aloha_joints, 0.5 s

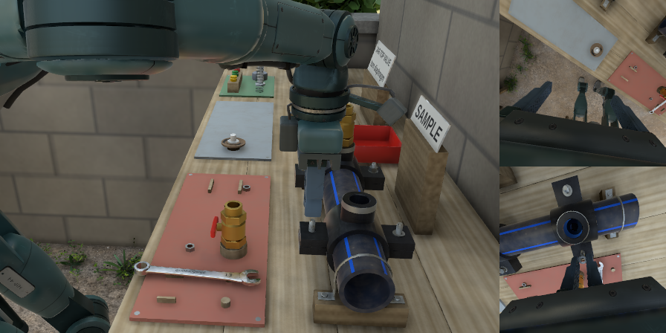R joints 107 53 -115 98 -82 77 -118, 478 -287 110, 1 0 -100, -35 -94 0, 14. L joints 109 49 -87 107 -73 103 -119, 415 205 263, 0 0 -100, 0 -100 0, 110. Torso joints 409. Base. Camera 237 -776 413, 27 86 -42, 95 -30 1
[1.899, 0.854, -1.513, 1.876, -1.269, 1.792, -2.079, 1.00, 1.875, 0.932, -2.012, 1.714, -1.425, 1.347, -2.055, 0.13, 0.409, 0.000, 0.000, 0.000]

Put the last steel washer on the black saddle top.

[1.899, 0.854, -1.513, 1.876, -1.269, 1.792, -2.079, 1.00, 1.852, 0.929, -2.017, 1.709, -1.440, 1.325, -2.049, 0.00, 0.409, 0.000, 0.000, 0.000]
